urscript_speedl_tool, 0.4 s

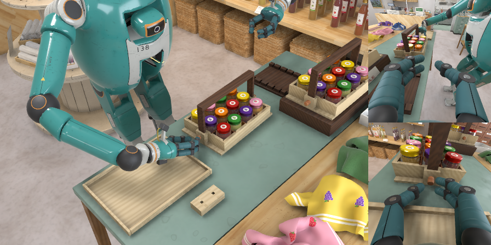R -51 878 932, 72 34 60, 68 -21 -70, 20, tips 0 -19 146, 12 20 147, -12 18 147. L 210 752 1378, -64 24 -73, -75 0 66, 20, tips 0 19 145, 12 -18 147, -12 -18 147. Base. Camera 1711, -5 65 76, 100 8 0

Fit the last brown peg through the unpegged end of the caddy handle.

speedl(in_tool([0.021, -0.033, -0.009, 0.00, 0.00, 0.00]), a=5) # right
rq_move(214) # right
set_thumb([0.000, 0.000, 0.000]) # right
set_index([0.000, 0.000, 0.000]) # right
set_middle([0.000, 0.000, 0.000]) # right
speedl(in_tool([0.000, 0.000, 0.000, 0.00, 0.00, 0.00]), a=5) # left
rq_move(214) # left
set_thumb([0.000, 0.000, 0.000]) # left
set_index([0.000, 0.000, 0.000]) # left
set_middle([0.000, 0.000, 0.000]) # left
set_base([0.000, 0.000, 0.000])
